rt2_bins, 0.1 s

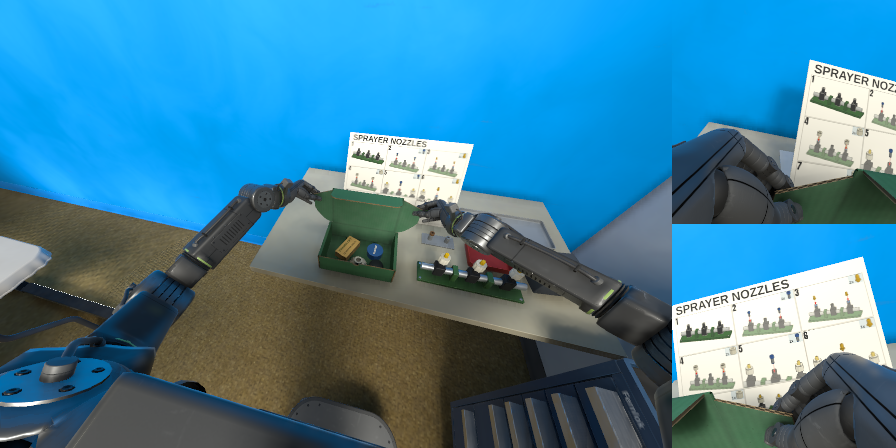R 647 -108 176, 24 78 -57, 96 -29 2, 0, tips 13 36 104, 18 45 106, 4 46 105, -10 48 102, -24 41 92. L 648 191 176, 23 -79 -57, -96 -27 -1, 0, tips 13 -35 104, 17 -45 105, 3 -46 105, -11 -48 102, -23 -42 92. Base. Camera 133 18 636, 66 15 -73, 22 -98 0

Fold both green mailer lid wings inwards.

0 124 129 128 129 128 114 255 128 128 128 128 128 128 128 128 128 128 128 128 128 128 128 124 127 128 128 128 142 255 128 128 128 128 128 128 128 128 128 128 128 128 128 128 128 128 128 128
